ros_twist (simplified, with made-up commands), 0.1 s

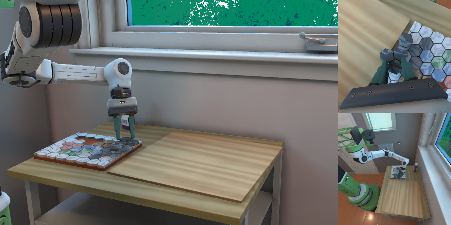R 712 -21 65, -39 -20 -90, -44 90 0, 37. Base. Camera -498 -452 496, 94 22 -27, 22 -98 -2

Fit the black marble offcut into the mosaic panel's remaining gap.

twist: {linear: {x: 0.024, y: 0.054, z: 0.001}, angular: {x: -0.01, y: 0.00, z: -0.73}}
gripper: {position: 0.025}
cmd_vel: {linear: {x: 0.000, y: 0.000}, angular: {z: 0.00}}
